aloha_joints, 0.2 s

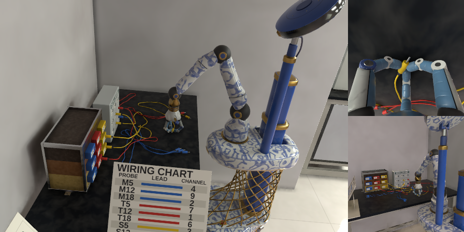R joints 34 21 25 123 -16 39 27, 422 -83 -1, -1 -2 -100, 91 -42 0, 9, tips 0 -18 132, 8 5 130, -9 6 130. Torso joints 468. Base. Camera 710 1411 990, -17 -85 -50, -99 15 7
[0.594, 0.363, 0.437, 2.150, -0.273, 0.681, 0.468, 0.07, 0.000, -0.018, 0.132, 0.008, 0.005, 0.130, -0.009, 0.006, 0.130, 0.468, 0.000, 0.000, 0.000]

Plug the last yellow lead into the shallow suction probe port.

[0.592, 0.366, 0.437, 2.150, -0.273, 0.675, 0.469, 0.08, 0.000, -0.019, 0.132, 0.009, 0.005, 0.130, -0.010, 0.007, 0.130, 0.468, 0.000, 0.000, 0.000]
